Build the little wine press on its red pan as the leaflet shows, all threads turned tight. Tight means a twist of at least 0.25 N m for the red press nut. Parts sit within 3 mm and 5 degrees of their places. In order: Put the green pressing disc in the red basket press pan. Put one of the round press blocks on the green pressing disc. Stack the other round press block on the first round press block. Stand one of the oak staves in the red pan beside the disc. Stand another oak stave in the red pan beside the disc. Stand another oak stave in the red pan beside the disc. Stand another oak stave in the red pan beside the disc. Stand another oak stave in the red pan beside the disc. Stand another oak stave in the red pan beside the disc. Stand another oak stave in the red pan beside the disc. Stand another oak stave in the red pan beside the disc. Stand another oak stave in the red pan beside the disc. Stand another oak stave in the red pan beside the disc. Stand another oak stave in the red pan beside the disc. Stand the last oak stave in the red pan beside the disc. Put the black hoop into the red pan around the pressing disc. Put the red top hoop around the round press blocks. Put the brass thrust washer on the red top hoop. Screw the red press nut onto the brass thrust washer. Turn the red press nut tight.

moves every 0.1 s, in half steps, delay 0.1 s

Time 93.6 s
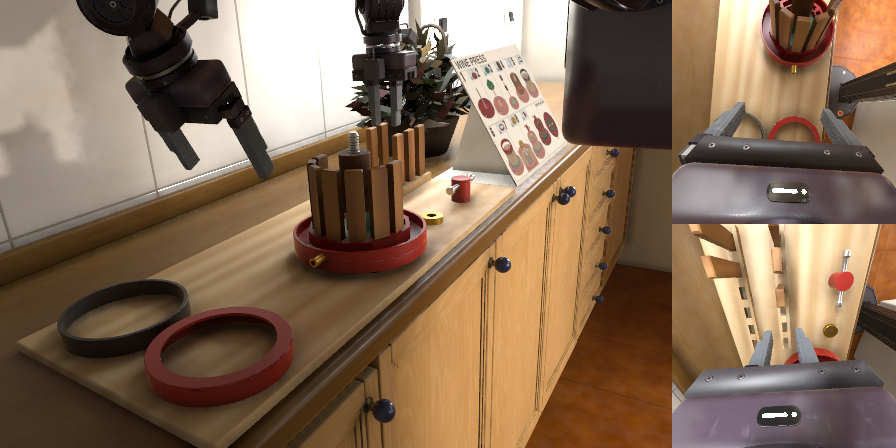C520 R520552512500600500583500444032e591459503 L464541405525589538584500445110e482465310

R528514540
R514506519
hold
hold
hold
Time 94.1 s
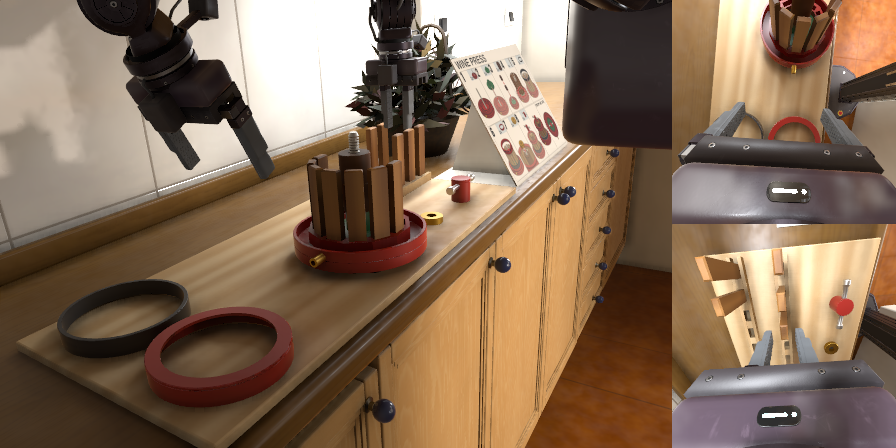C520 R525555520500600500583500444032e596462506 L464541405525589538584500445110e482465310

hold
hold
R501498498
R501498496
hold
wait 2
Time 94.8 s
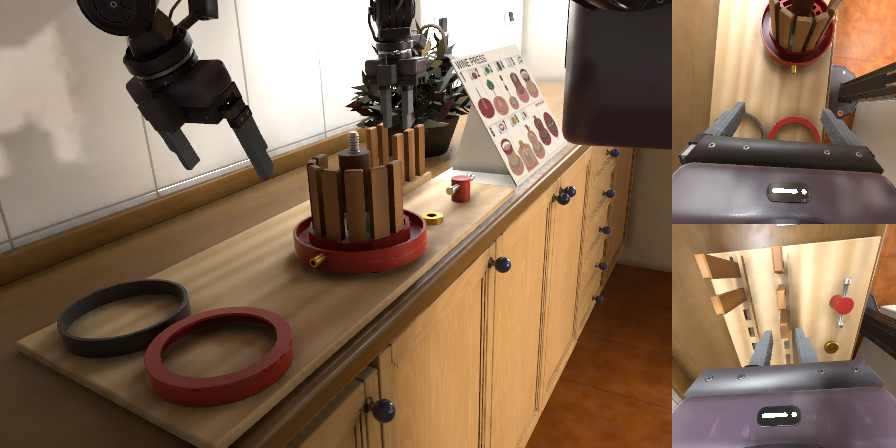C520 R525554520500600500583500444032e595462505 L464541405525589538584500445110e482465310

R503518499
R501536498e487530508
R501544498
R503540499500500500474
R504528498
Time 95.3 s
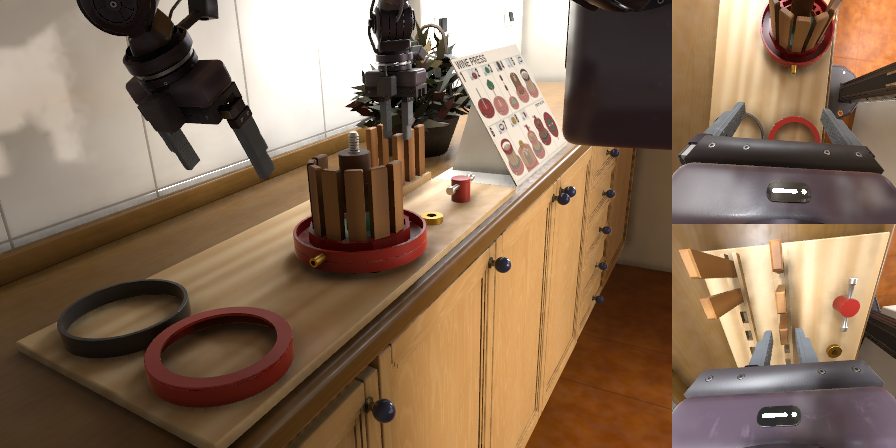C520 R525562520500600500583500444032e594467507 L464541405525589538584500445110e482465311

R502514497e493516503
R502504497e493514503
hold
hold
hold
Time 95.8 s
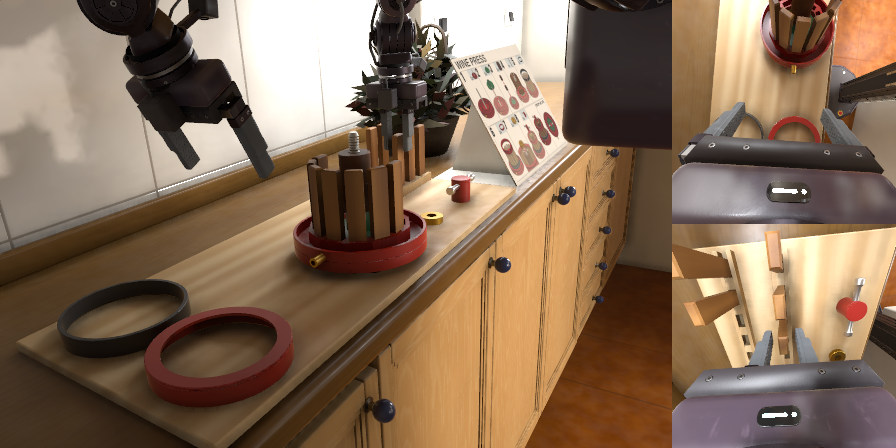C520 R525565520500600500583500444032e594469508 L464541405525589538584500445110e482465310

hold
hold
hold
R503472499
R502444494
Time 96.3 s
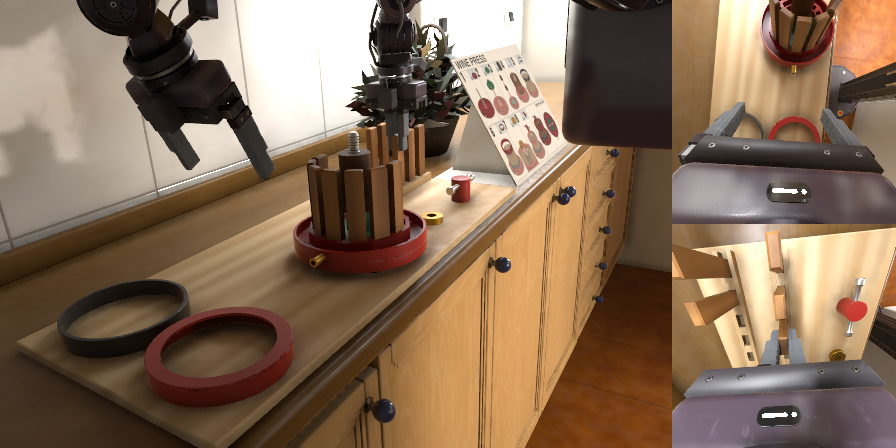C520 R525565520500600500583500444011e594468508 L464541405525589538584500445110e482465310

R498432467500494500500
R497438436500486500500
R495460410500478500500
R491486394500474500500e479482488
R490498388500474500500e468484486
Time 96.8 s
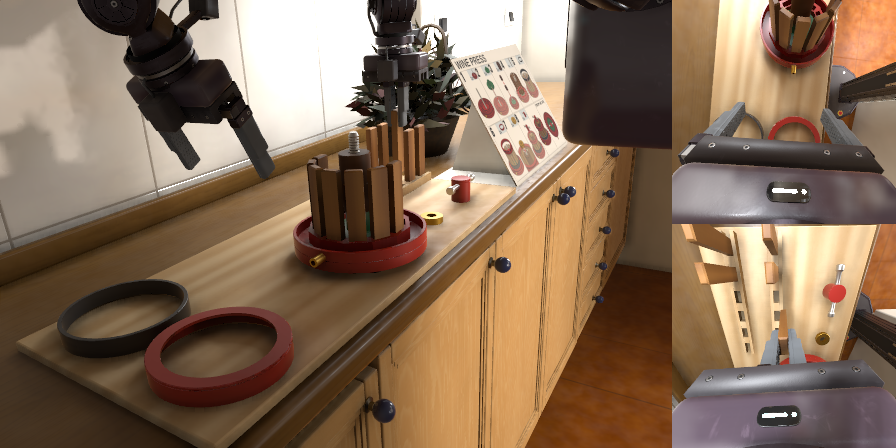C520 R524551507500600500588500452011e596463506 L464541405525589538584500445110e482465310

R491500386500474500500e461488486
R491500386498472499500e455490485
R493500387498472499500e450492481
R493498387500474500500e446492476
R492498389500474500500e441492473
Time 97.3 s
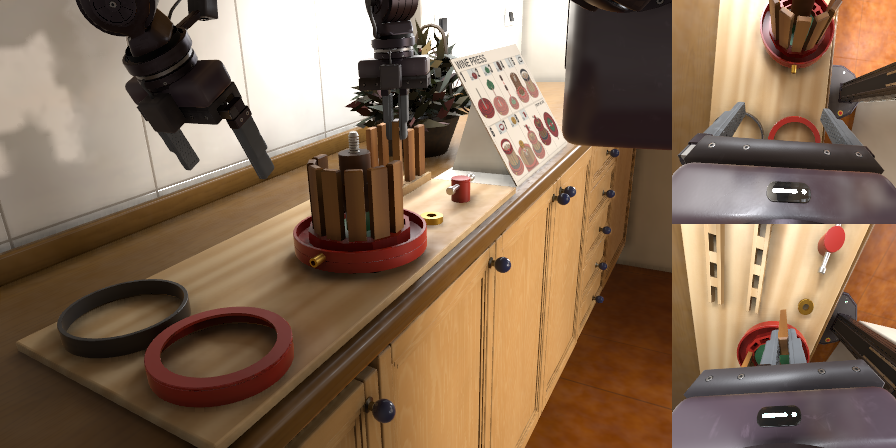C520 R521551476500600501597500477011e586459502 L464541405525589538584500445110e482465311

R494500400498478499500e442492471
R496502416497484501500e451494472
R499508440499492502500
R503512463
R505508482
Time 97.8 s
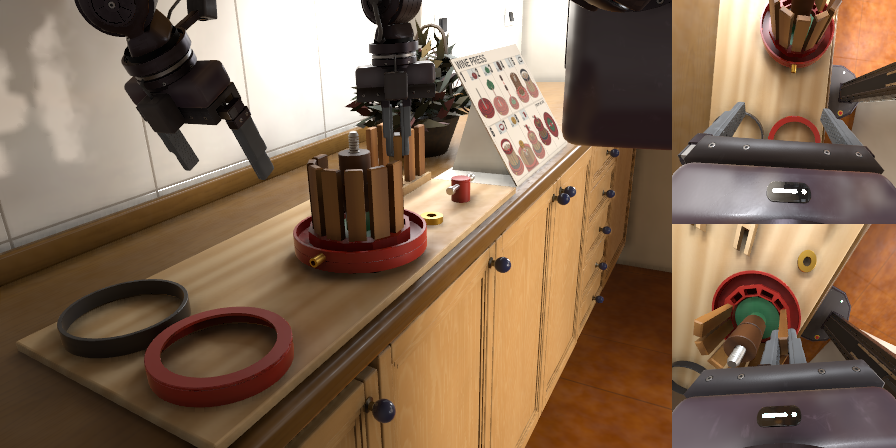C520 R518552452500600501600500494011e573457495 L464541404525589538584500445110e482465311

hold
hold
R502498501
hold
R502504501
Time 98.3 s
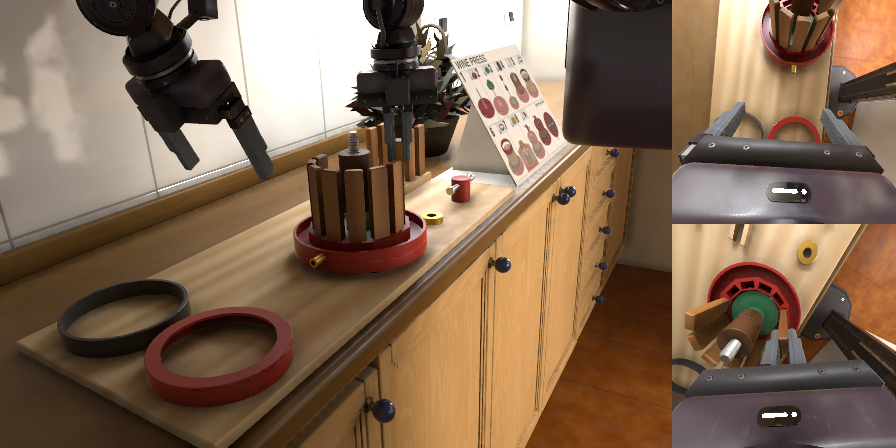C520 R518553449500600500600500494011e571458494 L464541405525589538584500445110e482465311

R503510502
R503518502
R503524499
R503522499
R503516502500500500516
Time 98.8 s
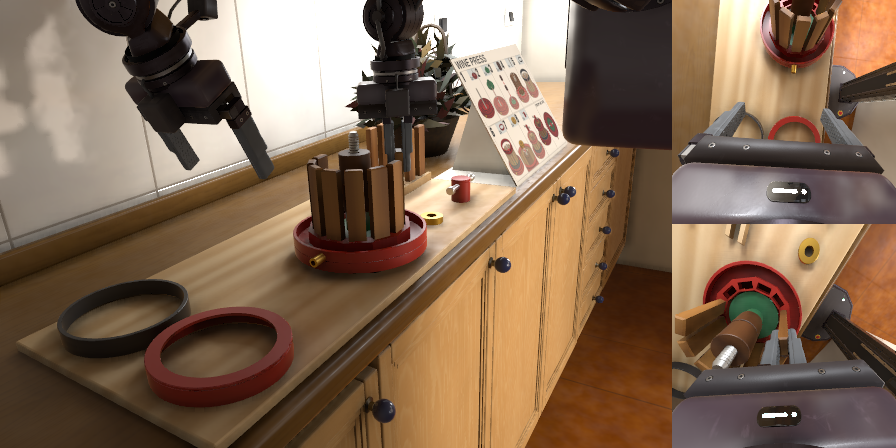C520 R518558449500600501600500494011e570460495 L464541404525589538584500445110e482465311

R503510502
R503506499
hold
hold
hold
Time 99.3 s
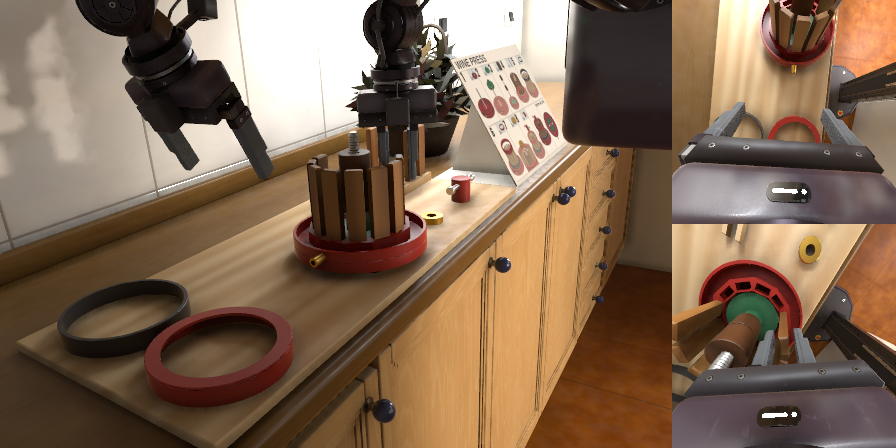C520 R518560449500600500600500494027e569462495 L464541404525589538584500445110e482465311

hold
hold
hold
hold
R505498503
hold
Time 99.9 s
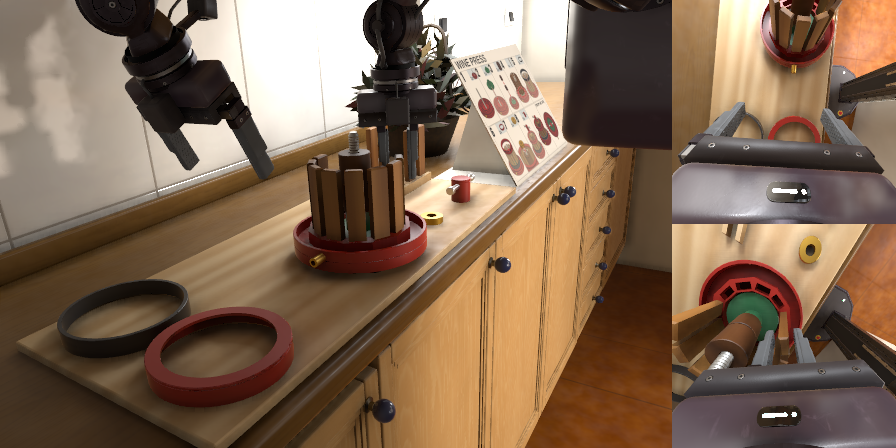C520 R518560449500600500600500494027e569462495 L464541404525589538584500445110e482465311

hold
hold
R503472499
R503442507
R508428542500506500500e545458504
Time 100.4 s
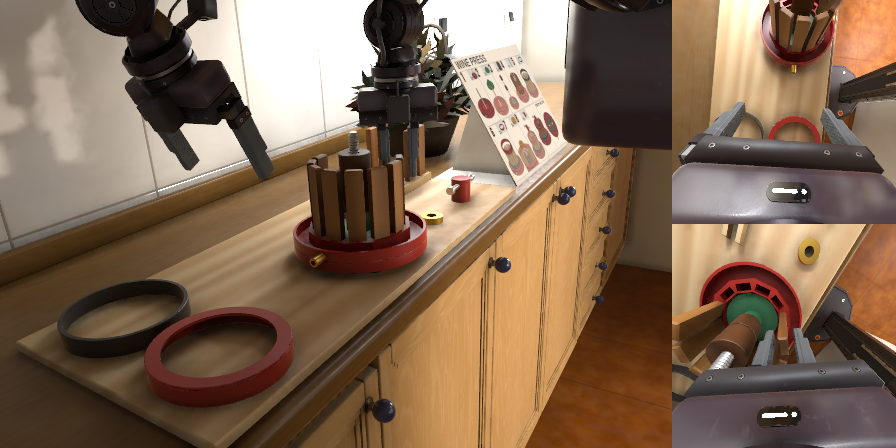C520 R518558450500600500600500494027e570461495 L464541405525589538584500445110e482465311

R513430578500512500505e568450509
R515440604500518500500e573468517
R515454618500520500500e568488521
R513466626500520500500e556498518
R508474625500520500500e541496510
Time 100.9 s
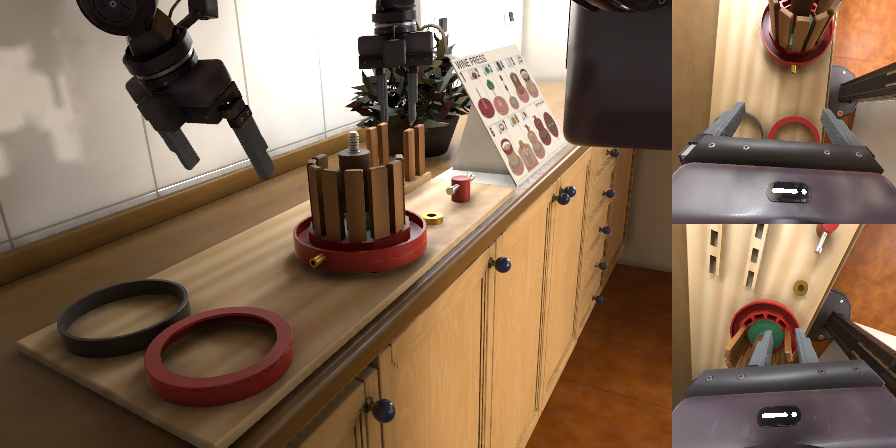C520 R521541471500600500598500482032e588452499 L464541404525589538584500445110e482465311

R499496624500522500500e518502505
R490518623501522498500e492514504
R484534622503520499500e474522507
R480540621502520501500e462526506
R479544623502520501500
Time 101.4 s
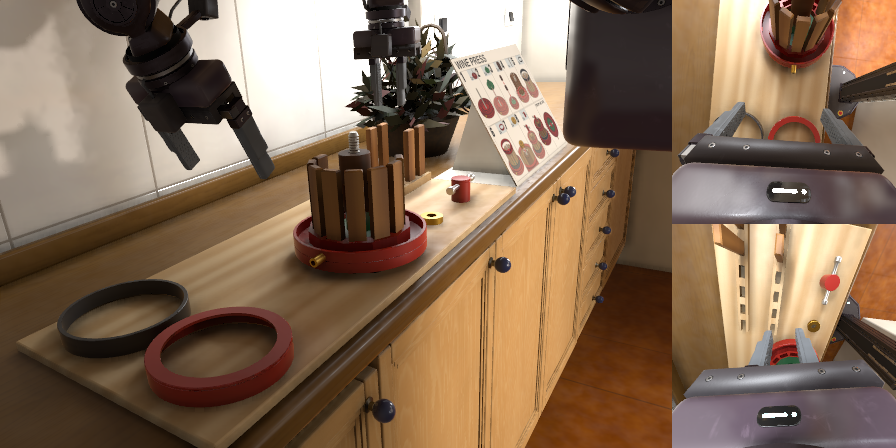C520 R520541506500600499593499463032e592454501 L464541405525589538584500445110e482465311

R479542618502520501500
R481538605502518501500
R484532590503516499500
R487524566503512499500
R491516542502508501500
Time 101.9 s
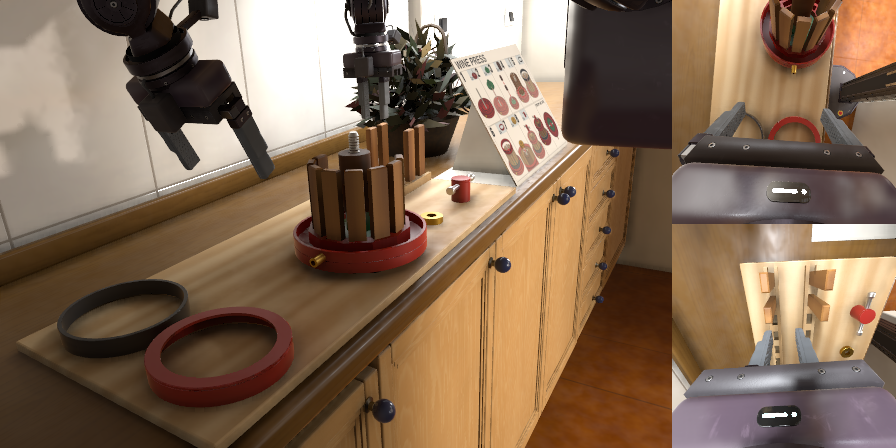C520 R515552537500600499584499446032e579463501 L464541405525589538584500445110e482465310

R495508518e474528495
hold
hold
hold
hold
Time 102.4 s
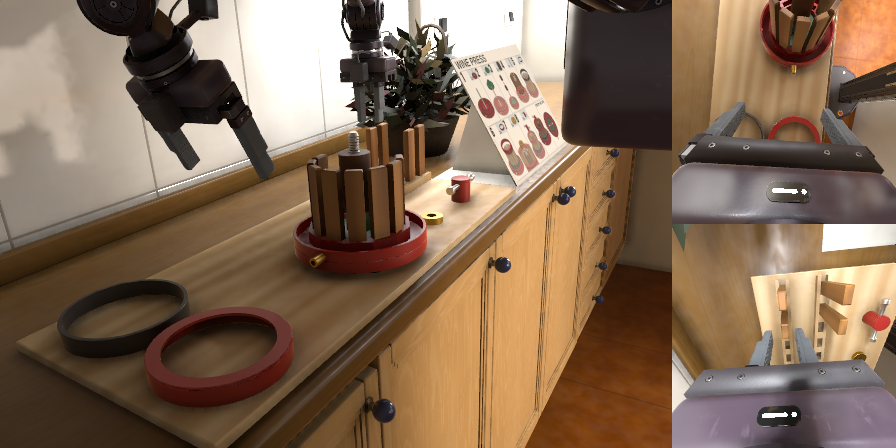C520 R513554543500600500583500444032e575468501 L464541405525589538584500445110e482465310

hold
R502500497
R503500495
hold
hold
hold
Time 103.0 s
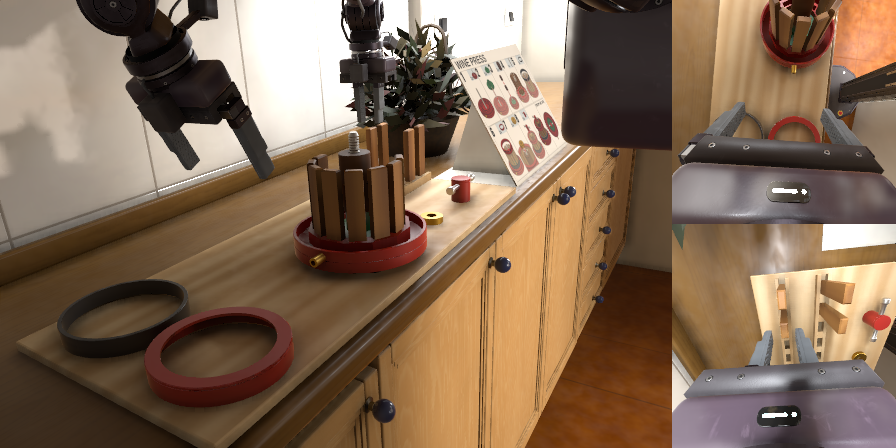C520 R513555542500600500583500443032e575468501 L464541405525589538584500445110e482465310

R504518498
R504538498
R504544498
R502540497500500500474e491534503
R504528498e493530503
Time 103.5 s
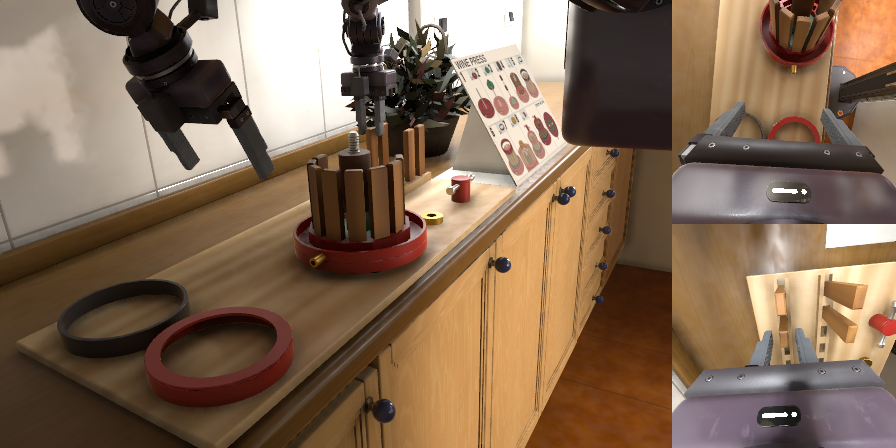C520 R513562542500600500583500444032e574471501 L464541405525589538584500445110e482465310

R504514498
R504504498
hold
hold
hold
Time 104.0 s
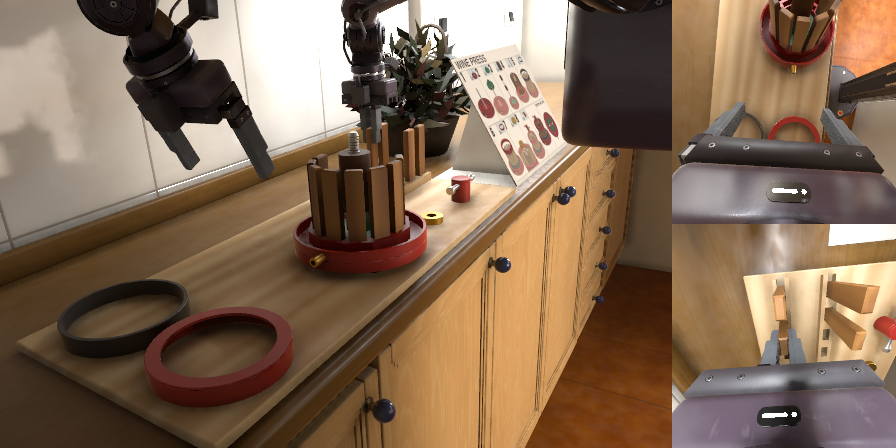C520 R513566542500600500582500443011e574475502 L464541405525589538584500445110e482465310

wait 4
R504496498
hold
hold
hold
R504472498
R502446494
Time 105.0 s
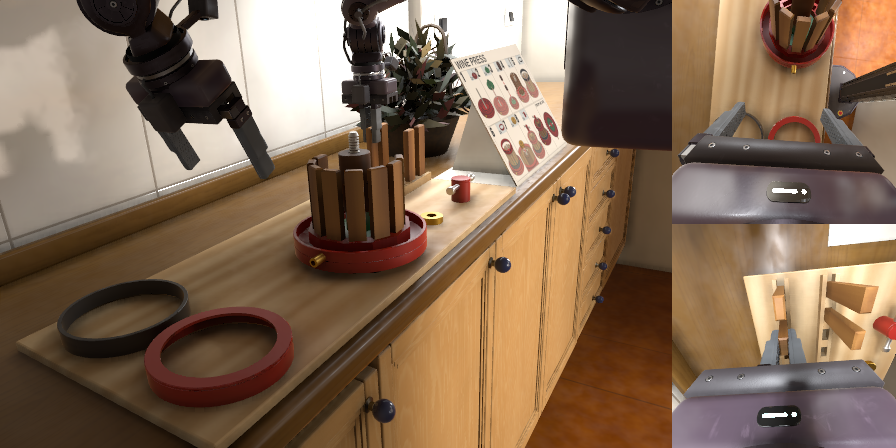C520 R513565542500600500583500444011e574475502 L464541405525589538584500445110e482465310

R498434470502506501500
R493438442500512500500
R486460416500516500500
R481486399500520500500
R478498392498522499500e492494494
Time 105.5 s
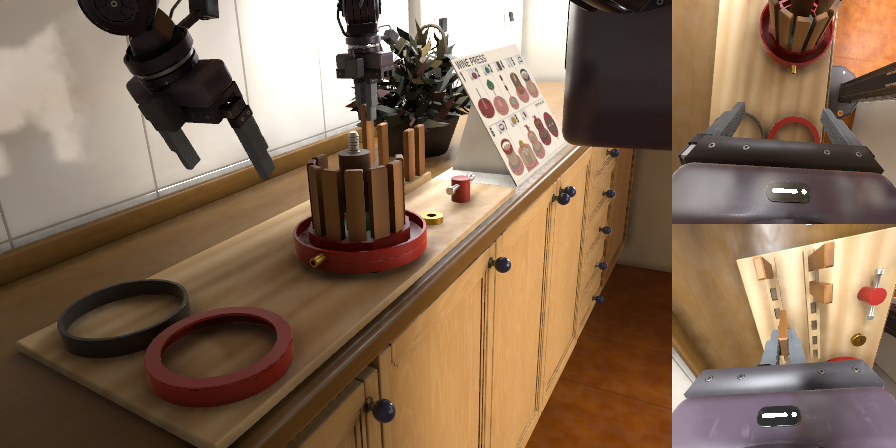C520 R510551528500600501576501436011e579467502 L464541405525589538584500445110e482465310

R477500394498520499500e483484486
R477500394500520500500e478484483
R480498393500522500500e475492483
R478496392499522502500e468488479
R480498393497522501500e462488475
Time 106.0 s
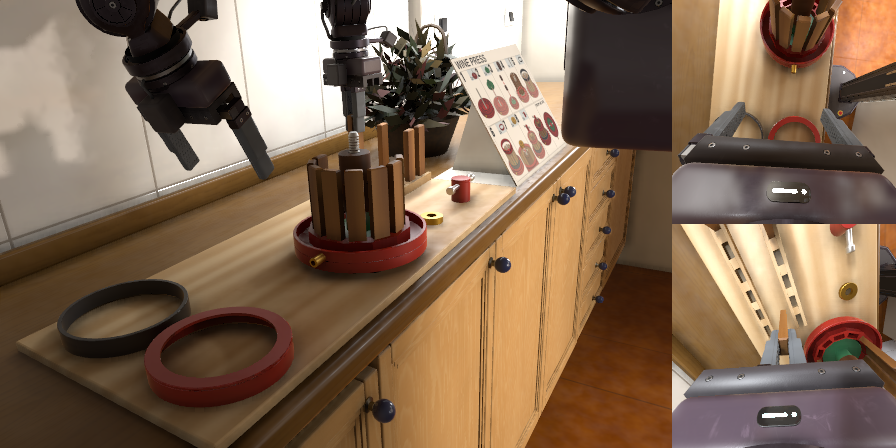C520 R503551499500600501562501421011e576463500 L464541405525589538584500445110e482465310

R481500394498522499500e458494472
R480500396500520500500e456490466
R480500407500518500500e457490464
R483502421499514502500e461498469
R489508445e468508479
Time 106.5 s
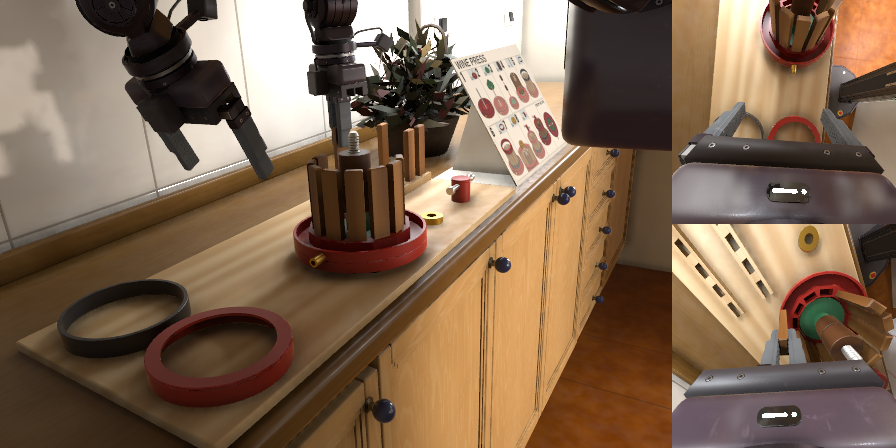C520 R496551469500600501545500411011e565460490 L464541404525589538584500445110e482465310

R493510467
R499508487
R502502497
R503498499500500500500
hold
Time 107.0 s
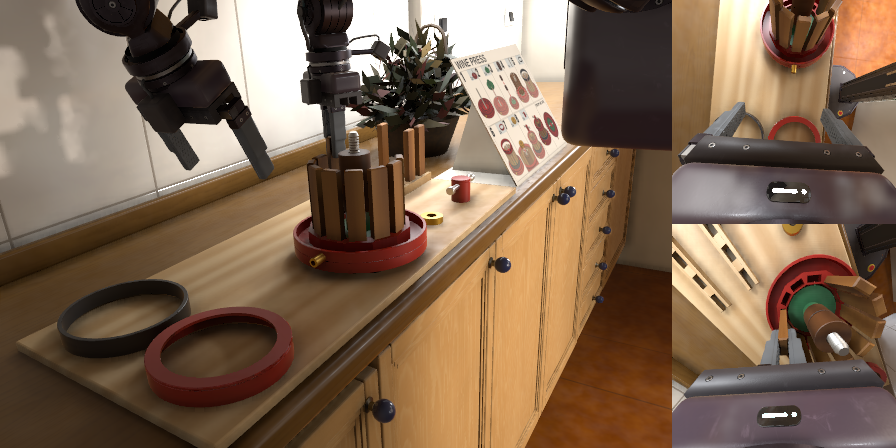C520 R495553465500600500545500411011e562461489 L464541405525589538584500445110e482465311

hold
R503504502
R504510505
R504518505
R503524502
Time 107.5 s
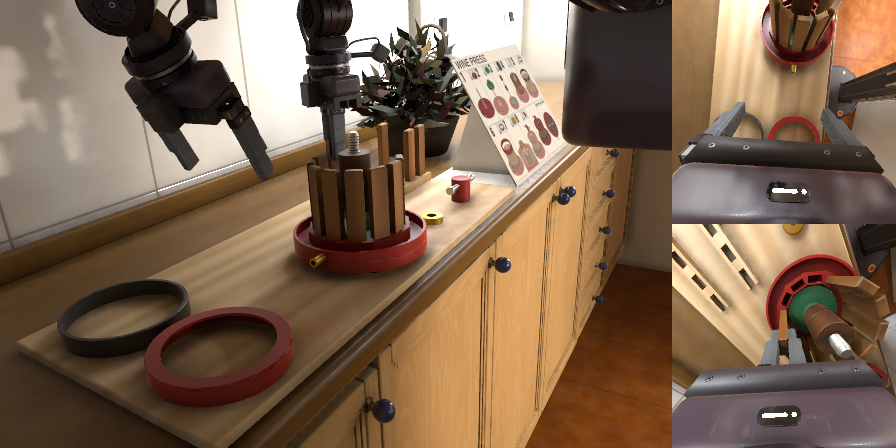C520 R495555465500600500545500411011e562462489 L464541404525589538584500445110e482465310

R503522499
R503516499500500500516
R504510501
R504506501
hold
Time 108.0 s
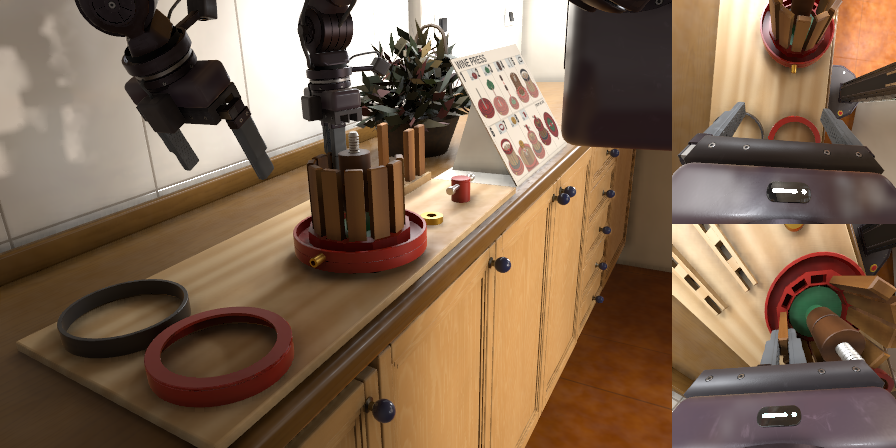C520 R495560465500600500545500411015e561464490 L464541404525589538584500445110e482465310

hold
hold
hold
hold
hold
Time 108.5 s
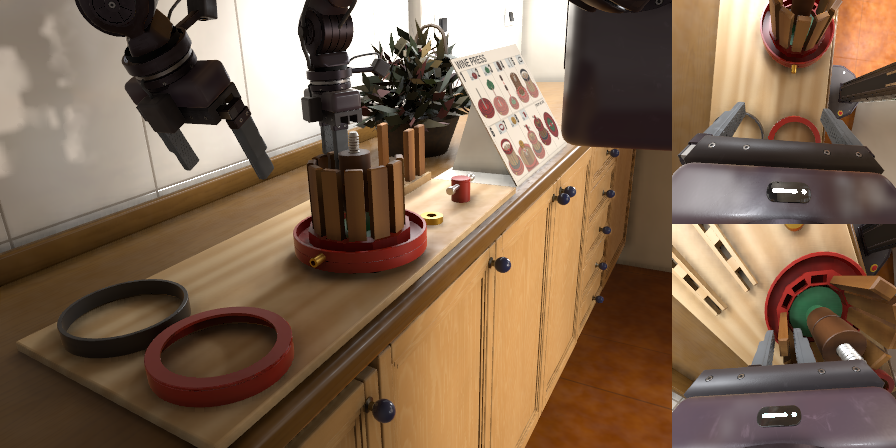C520 R495560465500600500545500411027e561465490 L464541404525589538584500445110e482465310

hold
hold
R502498504
hold
hold
